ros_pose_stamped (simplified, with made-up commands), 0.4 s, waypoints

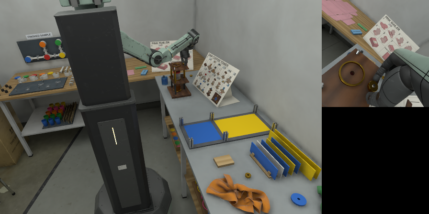R 483 -561 257, 0 0 -100, 100 7 0, 19, tips 19 30 148, 20 83 150, 8 53 89, -14 48 80. Base. Camera -1051 -116 885, 83 -13 -54, -19 -98 -7
pose: {position: {x: 0.4830, y: -0.5612, z: 0.2573}, orientation: {x: -0.681, y: -0.732, z: 0.001, w: 0.002}}
gripper: {position: 0.0188}
thumb: {thumb_x: 0.0194, thumb_y: 0.0297, thumb_z: 0.1484}
index: {index_x: 0.0200, index_y: 0.0826, index_z: 0.1501}
middle: {middle_x: 0.0083, middle_y: 0.0527, middle_z: 0.0891}
ring: {ring_x: -0.0137, ring_y: 0.0480, ring_z: 0.0797}
base: {forward: 0.0000, left: 0.0000, turn_left: 0.000}

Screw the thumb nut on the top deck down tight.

pose: {position: {x: 0.4831, y: -0.5608, z: 0.2574}, orientation: {x: -0.682, y: -0.732, z: 0.001, w: 0.002}}
gripper: {position: 0.0123}
thumb: {thumb_x: 0.0194, thumb_y: 0.0337, thumb_z: 0.1484}
index: {index_x: 0.0211, index_y: 0.0770, index_z: 0.1501}
middle: {middle_x: 0.0083, middle_y: 0.0528, middle_z: 0.0894}
ring: {ring_x: -0.0137, ring_y: 0.0480, ring_z: 0.0798}
base: {forward: -0.0002, left: 0.0000, turn_left: 0.000}
